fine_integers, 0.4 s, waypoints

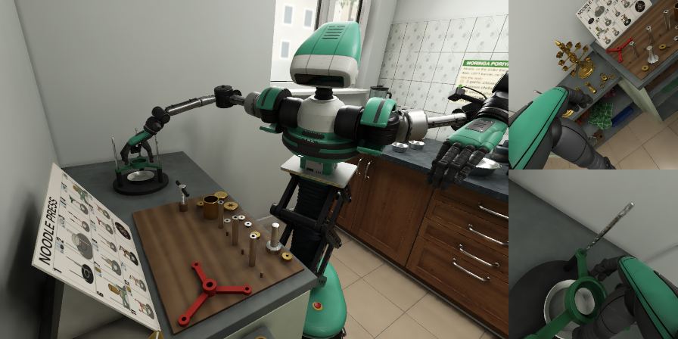R 427 -645 113, 1 -1 -100, 82 -58 2, 84, tips 15 -3 124, 24 96 126, 6 96 125, -10 40 65, -22 39 59. L 322 411 321, 1 0 -100, -87 50 -1, 96, tips 15 12 123, 21 -106 124, 4 -106 125, -13 -107 122, -28 -104 102. Base. Camera 1003 339 539, -77 -51 -39, -57 82 5
42667,-64531,11341,27778,14397,137,8407,1481,-273,12441,2407,9625,12556,608,9642,12485,-1007,3997,6493,-2189,3936,5925,32187,41137,32129,-15710,27138,-67,9600,1508,1200,12308,2110,-10566,12423,398,-10620,12530,-1253,-10690,12154,-2814,-10438,10221,0,0,0

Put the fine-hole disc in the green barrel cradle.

42637,-64558,15796,27778,14397,139,7367,1481,227,12442,2407,9225,12556,605,9104,12487,-1011,4002,6567,-2167,3937,5943,32189,41146,32131,-15710,27138,-69,9600,1506,1198,12309,2112,-10565,12424,395,-10618,12530,-1256,-10691,12154,-2815,-10437,10222,-3,2,3
